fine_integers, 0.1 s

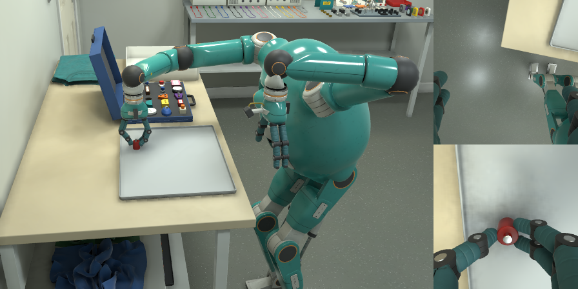R 609 -46 34, 0 0 -100, -100 5 0, 17, tips 0 -17 146, 12 17 147, -12 17 147. L 325 425 211, 1 0 -100, 0 -100 0, 126, tips 0 75 145, 12 -74 147, -12 -74 147. Base. Camera 832 1477 827, -29 -84 -46, -95 30 4
60853,-4599,3426,21695,-22722,15,1665,0,-1718,14563,1151,1659,14703,-1152,1654,14660,32520,42490,21143,-31409,-29,-117,12610,0,7513,14545,1152,-7408,14653,-1151,-7408,14653,0,0,0

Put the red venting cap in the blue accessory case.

60859,-4597,3464,21698,-22720,14,181,0,-1021,14329,1151,1070,14545,-1152,1170,14507,32540,42504,21139,-31408,-30,-118,12610,0,7516,14543,1152,-7410,14652,-1151,-7410,14652,-1,4,0
